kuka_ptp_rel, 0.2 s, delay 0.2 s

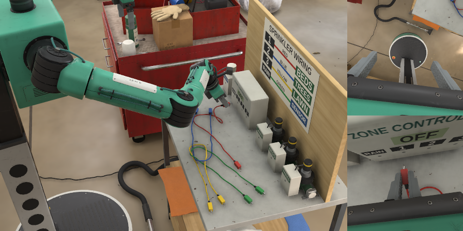R joints 65 26 -88 79 40 -67 73, 735 -146 55, 49 -9 -87, -16 -99 1, 13. L joints 101 39 -80 124 -74 99 -93, 430 123 391, 0 0 -100, 0 -100 0, 110. Torso joints 767. Base. Camera -29 -1411 1167, 30 72 -62, 91 -41 -4

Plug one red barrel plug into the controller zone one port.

R: PTP_REL {A1 0.11, A2 -0.10, A3 0.15, A4 -0.71, A5 0.30, A6 0.32, A7 -0.61}
R: GRIP(0.0)
